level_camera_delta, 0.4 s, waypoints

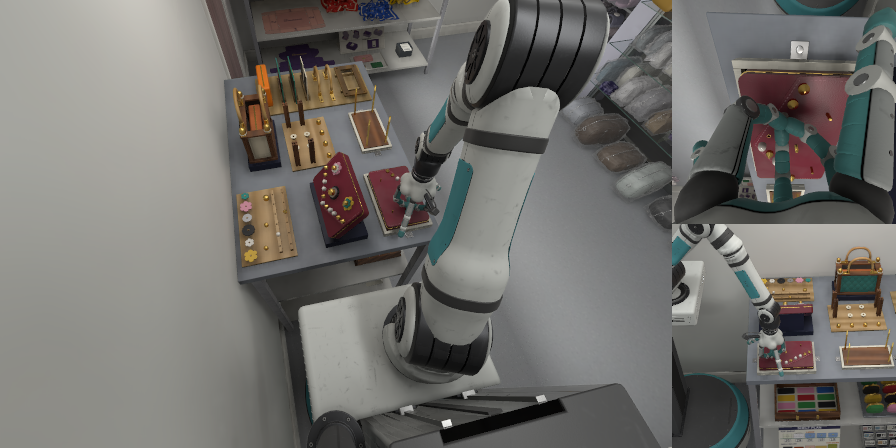R 231 770 509, 0 100 0, -77 0 64, 0, tips 0 -6 133, 107 -35 134, 6 4 134, -6 4 134, -108 -35 133. Base. Head -12 60. Camera 825, 0 87 50, 100 0 0

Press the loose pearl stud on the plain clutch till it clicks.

R500513499500499499500t500502498i497501502m495498497r504498497l506502505 B500500500 E500499
